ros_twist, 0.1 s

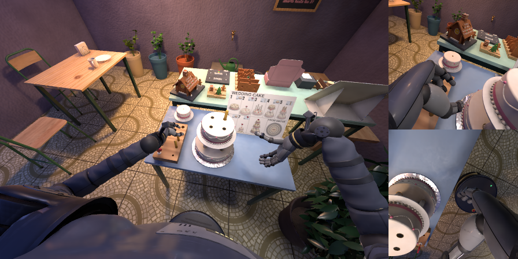R 465 -184 305, 17 86 -47, -18 -45 -88, 96, tips 15 -28 114, 21 121 114, 4 122 116, -13 122 112, -29 118 91. L 527 189 230, 46 -61 -65, -80 -61 0, 21, tips 15 -22 124, 15 -72 126, 6 -43 74, -10 -40 66, -21 -39 59. Base. Head 13 52. Camera 124 17 785, 60 14 -78, 22 -97 0

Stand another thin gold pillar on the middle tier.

right_twist: {linear: {x: 0.000, y: 0.000, z: 0.000}, angular: {x: 0.00, y: 0.00, z: 0.00}}
right_gripper: {position: 0.096}
right_thumb: {thumb_x: 0.000, thumb_y: 0.000, thumb_z: 0.000}
right_index: {index_x: 0.000, index_y: 0.000, index_z: 0.000}
right_middle: {middle_x: 0.000, middle_y: 0.000, middle_z: 0.000}
right_ring: {ring_x: 0.000, ring_y: 0.000, ring_z: 0.000}
right_little: {little_x: 0.000, little_y: 0.000, little_z: 0.000}
left_twist: {linear: {x: -0.080, y: 0.178, z: -0.127}, angular: {x: 0.08, y: 0.02, z: 0.18}}
left_gripper: {position: 0.021}
left_thumb: {thumb_x: 0.000, thumb_y: 0.000, thumb_z: 0.000}
left_index: {index_x: 0.000, index_y: 0.000, index_z: 0.000}
left_middle: {middle_x: 0.000, middle_y: 0.000, middle_z: 0.000}
left_ring: {ring_x: 0.000, ring_y: 0.000, ring_z: 0.000}
left_little: {little_x: 0.000, little_y: 0.000, little_z: 0.000}
cmd_vel: {linear: {x: 0.000, y: 0.000}, angular: {z: 0.00}}
head: {pan: 0.00, tilt: 0.00}
